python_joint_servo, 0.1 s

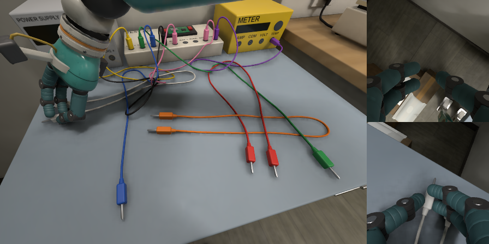R joints 70 18 -72 74 -88 48 -157, 424 168 19, -10 65 -75, 85 45 28, 5, tips 0 -12 145, 12 7 147, -12 12 147. L joints 111 88 -104 108 -92 83 -18, 449 424 239, 13 31 -94, 53 -82 -20, 18, tips 0 18 146, 12 -18 147, -12 -17 147. Torso joints 485. Base. Head -15 52. Camera 180 -19 234, 59 -15 -79, -25 -97 0
right.servo_j([1.227, 0.318, -1.256, 1.292, -1.538, 0.836, -2.740])
right.gripper.move(0.005)
right.move_thumb(0.000, -0.012, 0.145)
right.move_index(0.012, 0.007, 0.147)
right.move_middle(-0.012, 0.012, 0.147)
left.servo_j([1.943, 1.537, -1.814, 1.884, -1.597, 1.448, -0.323])
left.gripper.move(0.018)
left.move_thumb(0.000, 0.018, 0.146)
left.move_index(0.012, -0.018, 0.147)
left.move_middle(-0.012, -0.017, 0.147)
torso.move(0.485)
base.move(0.000, 0.000, 0.000)
head.move(-0.254, 0.913)

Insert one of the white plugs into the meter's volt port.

right.servo_j([1.227, 0.317, -1.257, 1.288, -1.539, 0.836, -2.740])
right.gripper.move(0.000)
right.move_thumb(0.000, 0.000, 0.140)
right.move_index(0.012, -0.001, 0.143)
right.move_middle(-0.012, 0.001, 0.143)
left.servo_j([1.944, 1.538, -1.814, 1.884, -1.597, 1.448, -0.323])
head.move(-0.251, 0.912)
